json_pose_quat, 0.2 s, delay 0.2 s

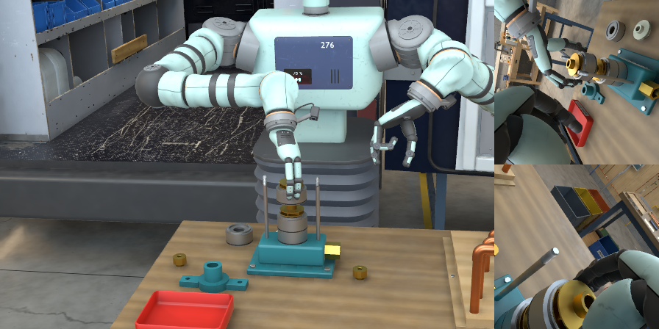R 504 -1 165, 1 -1 -100, 96 27 1, 53, tips 12 7 105, 18 72 106, 3 72 105. L 533 191 237, 42 -3 -91, 8 100 0, 26, tips 13 -13 104, 13 -65 105, 5 -37 62. Base. Camera 1831 192 673, -93 -19 -32, -19 98 -4
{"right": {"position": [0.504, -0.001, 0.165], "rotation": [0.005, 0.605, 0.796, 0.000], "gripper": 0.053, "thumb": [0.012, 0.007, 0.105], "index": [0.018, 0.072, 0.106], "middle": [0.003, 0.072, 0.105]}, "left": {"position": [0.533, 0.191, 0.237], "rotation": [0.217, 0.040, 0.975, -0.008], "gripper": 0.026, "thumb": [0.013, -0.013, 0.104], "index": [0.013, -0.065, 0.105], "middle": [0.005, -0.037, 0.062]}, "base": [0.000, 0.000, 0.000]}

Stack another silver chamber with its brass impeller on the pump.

{"right": {"position": [0.503, -0.001, 0.164], "gripper": 0.039, "thumb": [0.013, 0.024, 0.103], "index": [0.017, 0.061, 0.105], "middle": [0.005, 0.066, 0.105]}, "left": {"thumb": [0.013, -0.012, 0.104], "middle": [0.005, -0.037, 0.063]}}
